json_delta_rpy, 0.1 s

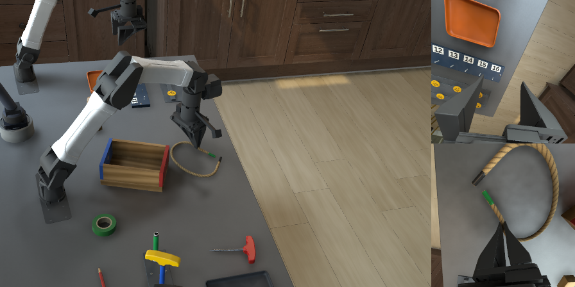R 516 -237 20, -1 1 -100, -91 -41 1, 6. L 397 296 125, -1 -1 -100, 0 100 -1, 75. Camera 21 -1327 1075, 34 67 -66, 92 -38 9

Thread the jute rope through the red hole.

{"right": {"position": {"x": -1.0, "y": -3.2, "z": 4.5}, "rotation": {"roll": -0.1, "pitch": -0.2, "yaw": -4.0}, "grip": 0.00}}
